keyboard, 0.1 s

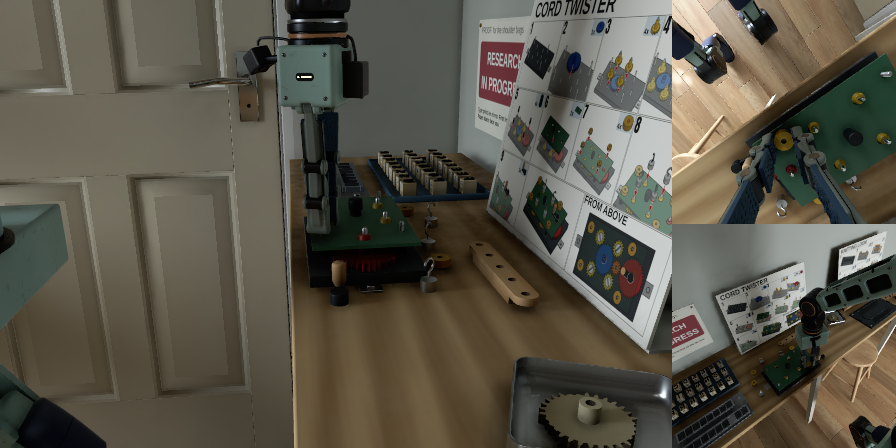R -20 192 657, 0 100 0, 27 0 96, 22. Base. Camera 261, -1 30 95, 100 2 0

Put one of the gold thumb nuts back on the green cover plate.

> e12 x22
